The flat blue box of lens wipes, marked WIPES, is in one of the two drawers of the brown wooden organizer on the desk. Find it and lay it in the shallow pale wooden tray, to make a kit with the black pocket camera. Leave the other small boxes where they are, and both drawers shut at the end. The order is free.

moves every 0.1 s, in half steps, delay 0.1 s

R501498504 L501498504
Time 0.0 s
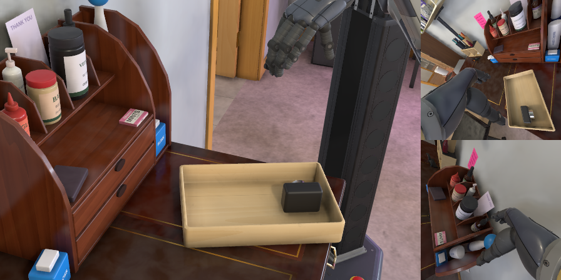C533 R449586526500600500410500456096t515488623i521606624m504606625r487607622l472604602e470569609 L540599472500600500590500544096t515512623i521394624m504394625r487393622l472396602e608608466

Lm500502500
Li498500500m500519499r500511501l500502501
L501498501i496500500m500544485r500542494l502524507
Li495500500m501555462r502563467l506554496
Lm502541456r503551448l507561468
Li498500500m502518469l505539455
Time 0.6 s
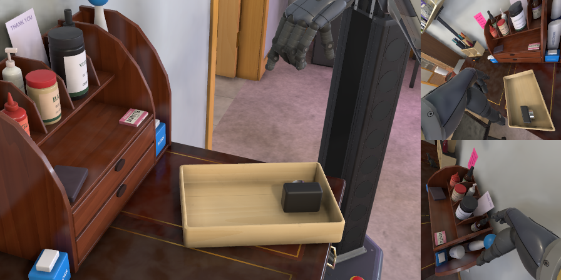C533 R449586526500600500410500456096t515488623i521606624m504606625r487607622l472604602e470569609 L540599472500600500590500544076t515512623i517395624m505447600r488449603l476437606e608608466

Lm501504487l501511465
Lm500501494l500499484
Lt500499500i500501500m500500495r500500495l500499494
L493510504504496504500t500491501i500509501l501500497
L481526506509488513500t500487501i500511501e516528520
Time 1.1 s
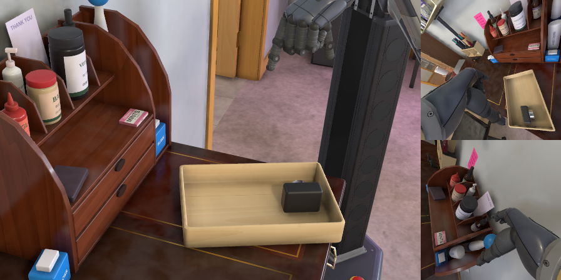C533 R449585526500600500410500456096t515488623i521606624m504606625r487607622l472604602e470569609 L540599472500600500590500544070t515511623i516396624m506456575r490460568l478461561e608608466

L470544509516482520500t500486499i499515495e534540537
L461556508522476526500t500488493i500514489e539550551
L456562508524474529500t500487486i501514483e531562564
L454564509524474529500t500489485i500506491e511578577
L453566511524474529500t500495491i500504493
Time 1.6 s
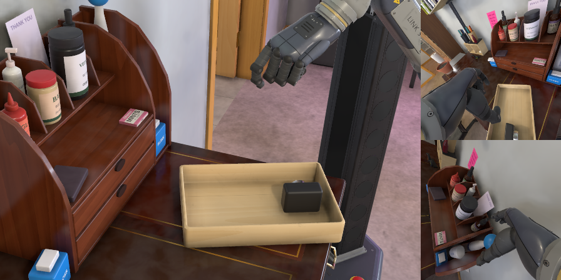C533 R449585526500600500410500456096t515488623i521606624m504606625r487607622l472604602e470569609 L529613473478596516578508562035t516489615i516421611m506456574r490460566l479461560e616620476

R500500503 L453566511526472531500i499500500
L456566511524472529500t500497500i500503500m500500499r500499498l500500499
L456566511524472529500t500499499i500499500m500501500r500499500
L461558511522476526500t500497499i500503498r500500499e456556636
L468546510516482520500t501495499i501505498m500500497r500500497l500500498e467530606
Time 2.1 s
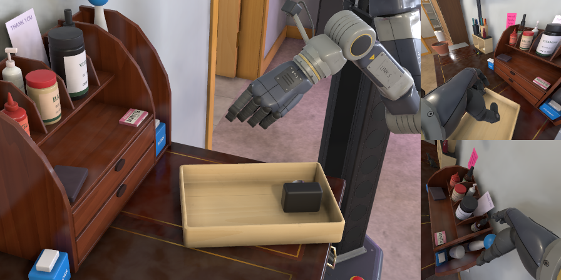C533 R449586526500600500410500456096t515488623i521606624m504606625r487607622l472604602e470569609 L515631476447580529558509581029t515484608i516422609m506457574r490460566l479461559e610644509

L473536506512484516500t501493499i501508498m500500497l501500497e481514574
L472534505512484516500t500501499i500498500m500500501r500500501l500500501e511500541
L463546504518480522500m500500503l500500502e542490519
L456556505522476526500l500500502e541490512
L443554503520480522500t500502500e504500510
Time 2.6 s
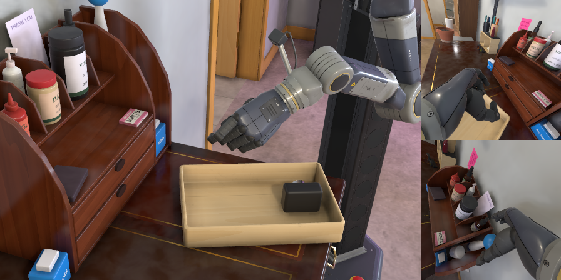C533 R449586526500600500410500456096t515488623i521606624m504606625r487607622l472604602e470569609 L505642477429564529541505591027t516482607i516424608m506457574r490460565l479461559e610647527

L431548499515486516500e460510513
L416540488508492509500e410520523
L406534478503496503500
L402528476
L406524475
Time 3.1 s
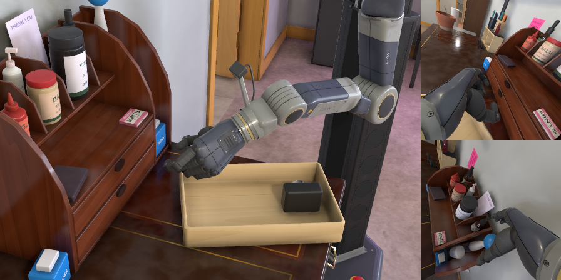C533 R449586526500600500410500456096t515488623i521606624m504606625r487607622l472604602e470569609 L486653474420553527532500595028t516483607i516423608m506457574r490460566l479461559e594649533

L424516480
L450508487
L478504493
hold
L501500501
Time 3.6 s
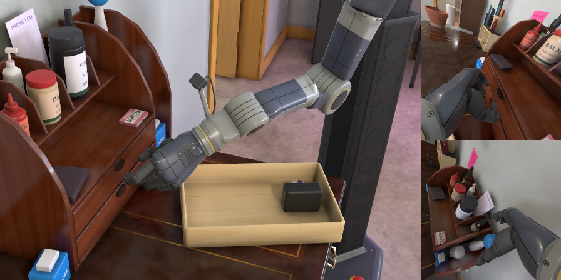C533 R449586526500600500410500456096t515488623i521606624m504606625r487607622l472604602e470569609 L468657469420553527532500595028t516483607i516423608m506457574r490460566l479461559e569647538

hold
L500500503
L491500505
L481502509
L478500512
